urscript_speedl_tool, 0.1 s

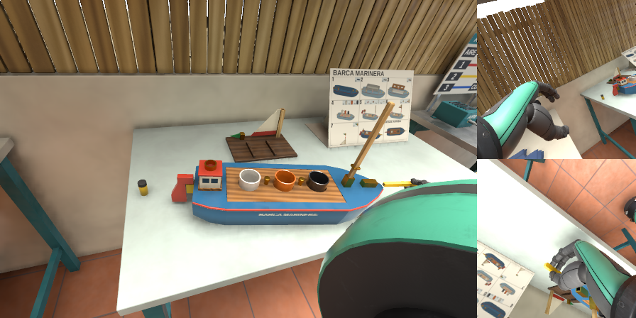R 523 384 430, -24 6 97, 1 100 -6, 5, tips 15 37 123, 23 57 125, 6 58 125, -10 43 56, -22 42 51. L -506 135 -122, 26 74 62, 8 62 -78, 61, tips 15 -9 124, 23 -84 125, 7 -84 125, -10 -40 66, -21 -39 59. Base. Head -40 32. Camera 479, 6 62 78, 99 -10 0

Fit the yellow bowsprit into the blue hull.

speedl(in_tool([0.000, -0.005, 0.008, 0.02, 0.03, 0.01]), a=5) # right
rq_move(255) # right
set_thumb([0.000, 0.000, 0.000]) # right
set_index([0.000, 0.000, 0.000]) # right
set_middle([0.000, 0.000, 0.000]) # right
set_ring([0.000, 0.000, 0.000]) # right
set_little([0.000, 0.000, 0.000]) # right
speedl(in_tool([0.000, 0.000, 0.000, 0.00, 0.00, 0.00]), a=5) # left
rq_move(94) # left
set_thumb([0.000, 0.000, 0.000]) # left
set_index([0.000, 0.000, 0.000]) # left
set_middle([0.000, 0.000, 0.000]) # left
set_ring([0.000, 0.000, 0.000]) # left
set_little([0.000, 0.000, 0.000]) # left
set_base([0.000, 0.000, 0.00])
set_head([0.00, 0.00])
